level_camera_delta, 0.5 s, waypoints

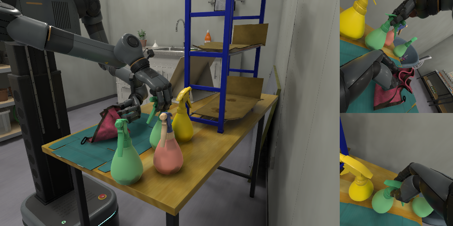R -25 247 768, 12 98 14, 73 1 -69, 11, tips 17 29 123, 24 58 126, 6 55 124, -13 50 118. L -206 317 874, -70 17 -69, -71 -19 68, 2, tips 14 -28 123, 23 -47 124, 6 -48 125, -12 -45 120. Base. Camera 413, 0 34 94, 100 1 0

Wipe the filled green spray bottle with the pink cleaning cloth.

R501499500500500500489t505536484i498477490m500491495r500497499 L500500500500500500498t505483495i499508496m500505497r500500500 B500500500
